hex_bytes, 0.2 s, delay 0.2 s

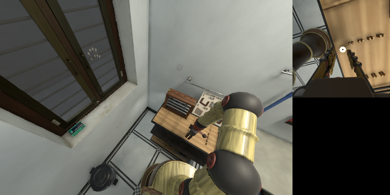R 419 974 324, 0 100 0, 72 0 69, 38. Base. Camera 1058, 0 77 64, 100 0 0

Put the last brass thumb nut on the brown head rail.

80280F88D7FA7FF80EB57800800800
